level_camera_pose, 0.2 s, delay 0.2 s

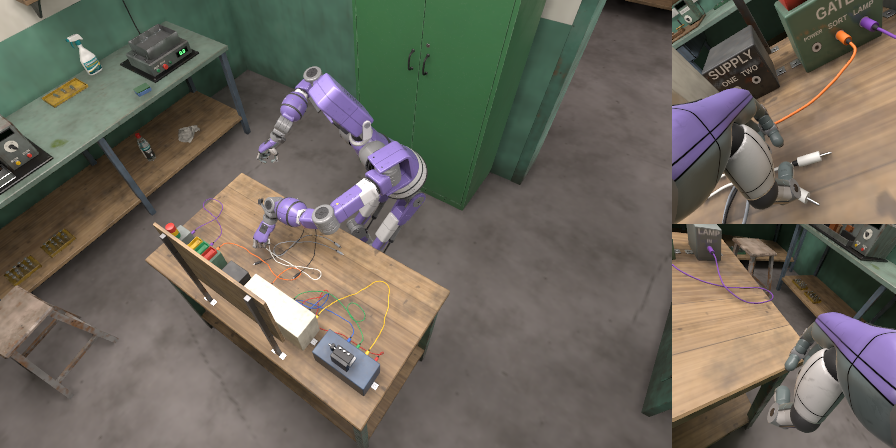R -452 1483 1458, 1 97 -24, -100 0 -3, 11, tips 17 28 106, 17 66 108, 7 44 74, -10 40 66. L -462 1576 1045, -10 99 6, 52 0 85, 11, tips 17 -28 107, 18 -65 108, 6 -43 74, -10 -40 66. Base. Camera 2427, -6 81 58, 100 8 0
R387871615501597476400500497011t500500500i500500500m500500500r500500500 L385894511490599506552500585011t500500500i500500500m500500500r500500500 B500500500

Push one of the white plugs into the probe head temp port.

R387871615501597476400500496011 L381902513490599507557500582011m500500499
